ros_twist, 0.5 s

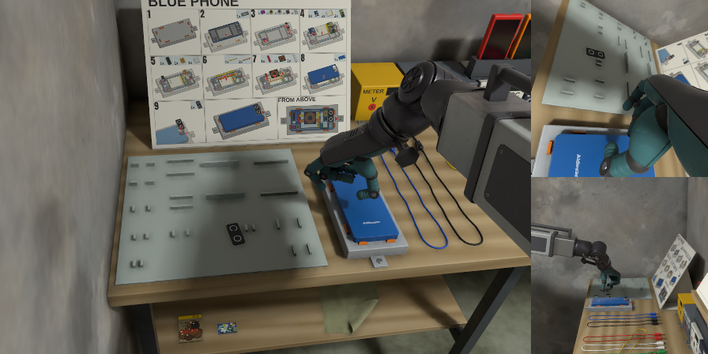R 349 -489 66, -10 0 -99, 99 -9 -10, 30, tips 15 14 108, 15 81 108, 7 36 87, -8 31 78, -18 32 70. Base. Camera 356 107 588, 15 -74 -65, -97 -25 6

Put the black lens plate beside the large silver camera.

twist: {linear: {x: 0.116, y: 0.064, z: 0.000}, angular: {x: 0.04, y: -0.08, z: -0.66}}
gripper: {position: 0.025}
thumb: {thumb_x: 0.002, thumb_y: 0.001, thumb_z: -0.003}
index: {index_x: 0.001, index_y: 0.003, index_z: -0.006}
middle: {middle_x: -0.002, middle_y: 0.000, middle_z: 0.003}
ring: {ring_x: 0.000, ring_y: 0.000, ring_z: 0.002}
little: {little_x: 0.000, little_y: -0.001, little_z: 0.003}
cmd_vel: {linear: {x: 0.000, y: 0.000}, angular: {z: 0.000}}
